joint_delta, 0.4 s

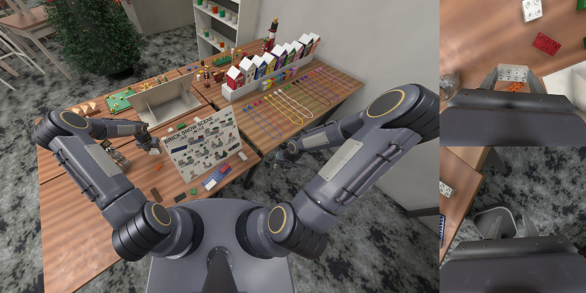R joints 20 35 -5 120 -45 23 30, 357 -324 112, 0 0 -100, -22 -98 0, 42. L joints 35 53 12 85 -45 40 9, 488 397 61, 0 0 -100, 6 -100 0, 62. Torso joints 575. Base. Head 0 58. Camera 42 0 834, 53 0 -85, 0 -100 0

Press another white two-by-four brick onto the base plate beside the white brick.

R500500500500500500500500 L484340443711532429681490 B500500500 E500499
